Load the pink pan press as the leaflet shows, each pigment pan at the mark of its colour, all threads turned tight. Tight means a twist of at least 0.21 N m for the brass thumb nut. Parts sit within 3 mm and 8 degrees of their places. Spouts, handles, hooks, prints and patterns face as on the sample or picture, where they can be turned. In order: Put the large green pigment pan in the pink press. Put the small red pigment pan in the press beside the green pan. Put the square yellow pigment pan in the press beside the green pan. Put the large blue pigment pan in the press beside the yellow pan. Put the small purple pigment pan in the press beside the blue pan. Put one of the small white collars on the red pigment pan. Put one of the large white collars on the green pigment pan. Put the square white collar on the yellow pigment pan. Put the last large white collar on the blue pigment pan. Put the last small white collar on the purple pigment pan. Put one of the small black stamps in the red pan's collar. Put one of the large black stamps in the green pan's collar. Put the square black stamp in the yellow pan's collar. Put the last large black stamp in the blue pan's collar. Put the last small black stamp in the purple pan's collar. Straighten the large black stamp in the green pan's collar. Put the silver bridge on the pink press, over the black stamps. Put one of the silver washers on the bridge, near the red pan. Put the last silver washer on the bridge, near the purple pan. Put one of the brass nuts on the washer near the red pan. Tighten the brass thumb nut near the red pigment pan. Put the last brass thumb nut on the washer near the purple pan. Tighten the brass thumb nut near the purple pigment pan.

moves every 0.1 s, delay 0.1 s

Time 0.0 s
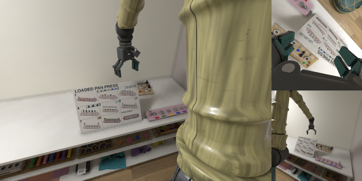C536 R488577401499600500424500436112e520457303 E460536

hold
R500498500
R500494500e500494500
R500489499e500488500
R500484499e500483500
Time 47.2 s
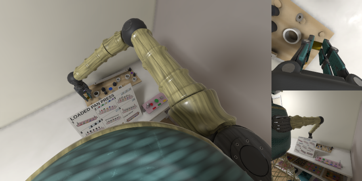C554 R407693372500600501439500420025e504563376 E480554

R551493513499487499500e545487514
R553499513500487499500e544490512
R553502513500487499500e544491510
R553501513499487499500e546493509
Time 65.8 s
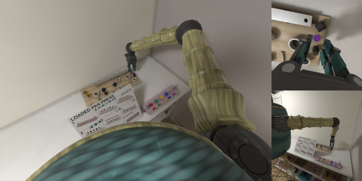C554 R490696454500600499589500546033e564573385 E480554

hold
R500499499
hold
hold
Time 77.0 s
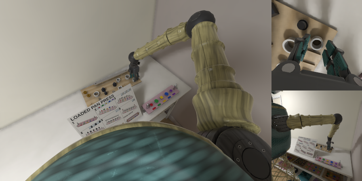C554 R497701430500600500564500423046e573563383 E480554

R500506499
hold
hold
R500499500501500500485
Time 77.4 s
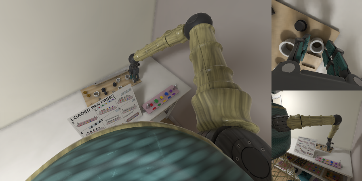C554 R497704430500600500564500423046e572564383 E480554

hold
R499500500500500500500
hold
hold
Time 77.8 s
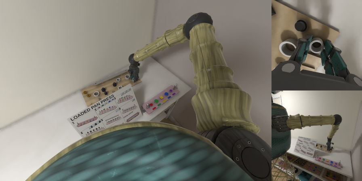C554 R497704430500600500564500423036e572564384 E480554

R500500499500500500493
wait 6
R500500499
hold
hold
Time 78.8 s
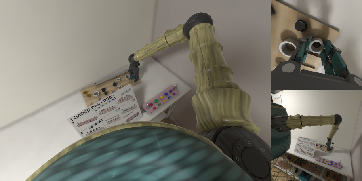C554 R497704430500600500564500424036e572564383 E480554

R503492495
R506485488e514486496
R512481475e521481494
R519482463500501500500e525477492
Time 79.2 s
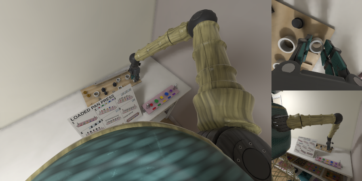C554 R500699424500600501564500423036e578558382 E480554

R522485457e528477490
R523489454499501500500e528479489
R523492454e526482489
R523492454499501500500e524484489
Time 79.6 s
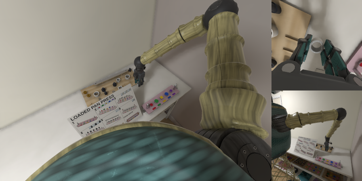C554 R510693405499600501563501422036e590548377 E480554

R524492453e526485488
R524492454e527487487
R524492454499501499500e526490487
R524493454e528492486
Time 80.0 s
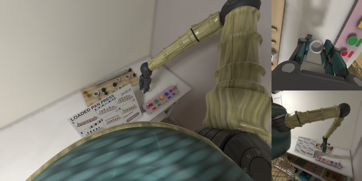C554 R522690385500600501562501422036e602543372 E480554

R523496454499501500500e528496486
R523501454e525501488
R520510462500501500500e518508493
R515518471e511515498
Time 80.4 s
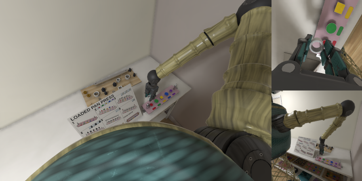C554 R531691366499600501561501421036e612544367 E480554

R508522483e505519502
R503519494
R501512498
hold
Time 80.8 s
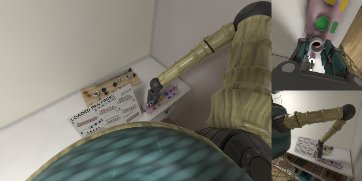C554 R534699361500600500561500421036e613550367 E480554

hold
hold
hold
hold
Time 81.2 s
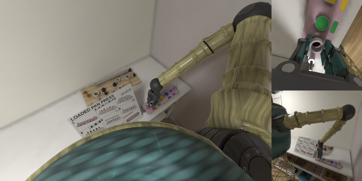C554 R534698361500600500561500421036e613550368 E480554

R499499500
R499499500
hold
hold
R500501500
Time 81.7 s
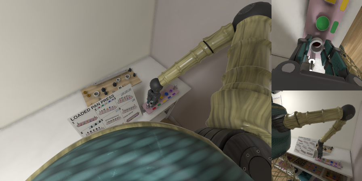C554 R534698361500600500561500421036e613550368 E480554

R500502500
R499503500
R499504500
R499505500
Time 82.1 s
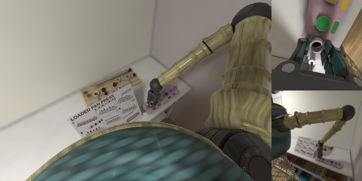C554 R534700361500600500561500421036e612551368 E480554

R500505500
R500505499
R500505499
R499504500
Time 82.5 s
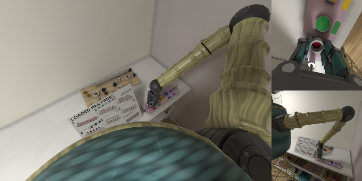C554 R534702361500600500561500421036e611552369 E480554

hold
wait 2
R500500500
hold
hold
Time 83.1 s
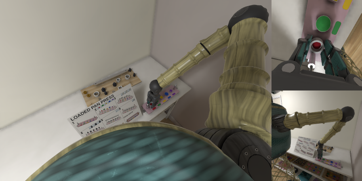C554 R534702361500600500561500421036e611552369 E480554

hold
R499500500500500500510
hold
hold
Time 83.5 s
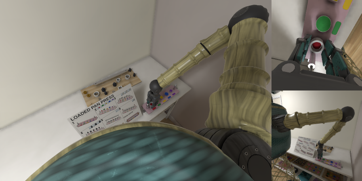C554 R534703361500600500561500421046e611553369 E480554

hold
R500495499
R500486499
R499475500
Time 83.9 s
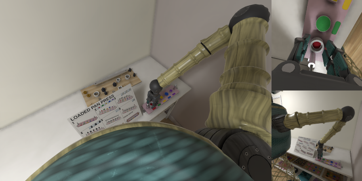C554 R534700361499600500561501421046e612550368 E480554

R498466501e509475489
R495463506e507474489
R488469517e495477496
R480479529e483482504
